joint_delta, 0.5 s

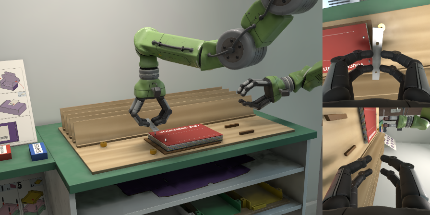R joints 14 -22 47 42 -132 101 33, 445 -37 931, 26 94 -21, 1 22 98, 19, tips 18 -17 147, 18 17 147, -18 17 147, -18 -18 147. L joints 24 -24 54 67 140 119 16, 404 344 898, 0 0 -100, 16 99 0, 13, tips 18 16 130, 18 -14 130, -18 -14 130, -18 15 131. Torso joints 846. Base. Camera -649 799 1257, 88 -41 -25, -43 -90 -3

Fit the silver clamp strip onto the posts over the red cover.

R500500500500500500500501t500500499i500500500m500500500r500500500 L487502446516527450633487t500496498i500508496m500508496r500490495 B500500500
